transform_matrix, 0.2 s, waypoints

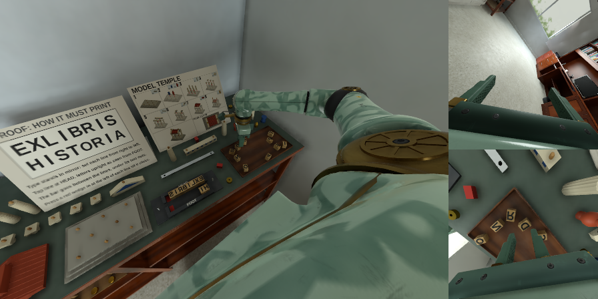R 442 -392 866, -2 1 -100, 84 -53 -2, 32. L -32 376 627, -91 34 -25, 10 75 65, 110. Base. Head -38 51. Camera 121 -47 1381, 49 -39 -78, -62 -79 0
right matrix: 0.535 0.845 -0.017 0.442 0.845 -0.535 0.005 -0.392 -0.005 -0.017 -1.000 0.866; gripper: 0.032
left matrix: -0.410 0.105 -0.906 -0.032 -0.565 0.751 0.343 0.376 0.716 0.652 -0.249 0.627; gripper: 0.110
base: 0.000 0.000 0.000
head: -0.663 0.893

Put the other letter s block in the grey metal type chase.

right matrix: 0.578 0.816 -0.010 0.454 0.816 -0.578 0.001 -0.433 -0.005 -0.008 -1.000 0.864
left matrix: -0.411 0.105 -0.906 -0.033 -0.565 0.751 0.343 0.376 0.716 0.652 -0.249 0.627
base: 0.000 0.001 0.000
head: -0.648 0.901
